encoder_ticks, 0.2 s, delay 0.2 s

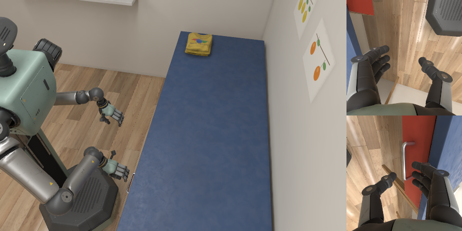R joints 50 26 -105 105 -40 -74 142, 428 -64 748, 56 -4 -83, 83 -1 56, 34, tips 0 -27 145, 23 25 147, 0 25 146, -23 26 147. L joints -36 -8 5 137 4 -85 -16, 309 247 826, 26 -2 -96, -96 4 -26, 65, tips 0 43 145, 23 -41 147, 0 -40 146, -23 -41 147. Torso joints 798. Base. Camera 789 -688 2071, -8 64 -77, 99 13 0
2622,2347,856,3243,1595,1202,3665,34,0,-27,145,23,25,147,0,25,146,-23,26,147,1638,1954,2104,3609,2092,1077,1872,65,0,43,145,23,-41,147,0,-40,146,-23,-41,147,798,0,0,2048

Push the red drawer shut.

2461,2419,1078,3349,1437,1135,3638,41,0,-31,145,23,29,147,0,28,146,-23,29,147,1638,1954,2104,3609,2092,1076,1872,66,0,43,145,23,-40,147,0,-41,146,-23,-40,147,798,0,0,2048
